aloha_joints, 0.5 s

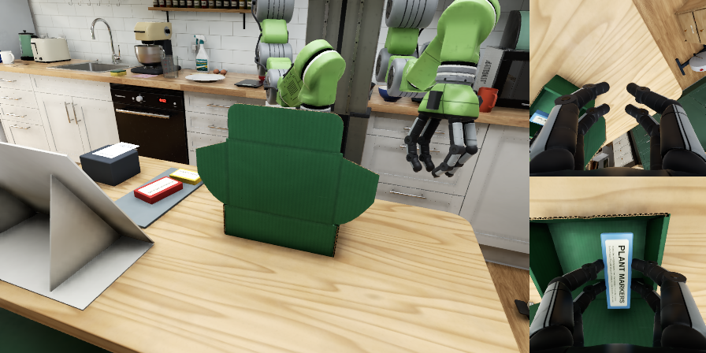R joints -28 17 42 55 117 152 53, 527 45 978, 0 0 -100, -3 100 0, 33, tips 19 -24 146, 18 25 146, -18 25 146, -18 -24 146. L joints 11 -14 88 48 125 145 -22, 535 278 1068, 21 0 -98, 68 72 14, 23, tips 18 20 146, 18 -20 147, -18 -20 147, -18 20 147. Torso joints 767. Base. Camera 1168 159 1309, -85 -29 -44, -33 94 3
[0.196, -0.236, 1.541, 0.842, 2.183, 2.523, -0.381, 0.18, 0.018, 0.020, 0.146, 0.018, -0.020, 0.147, -0.018, -0.020, 0.147, -0.018, 0.020, 0.147, -0.496, 0.299, 0.742, 0.955, 2.036, 2.651, 0.928, 0.27, 0.019, -0.024, 0.146, 0.018, 0.025, 0.146, -0.018, 0.025, 0.146, -0.018, -0.024, 0.146, 0.767, 0.000, 0.000, 0.000]

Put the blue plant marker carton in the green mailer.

[0.195, -0.235, 1.541, 0.842, 2.182, 2.523, -0.381, 0.19, 0.018, 0.020, 0.146, 0.018, -0.020, 0.147, -0.018, -0.020, 0.147, -0.018, 0.020, 0.147, -0.494, 0.330, 0.536, 1.042, 2.190, 2.458, 1.072, 0.15, 0.019, -0.007, 0.140, 0.018, 0.000, 0.137, -0.018, 0.001, 0.138, -0.018, -0.001, 0.137, 0.767, 0.000, 0.000, 0.000]
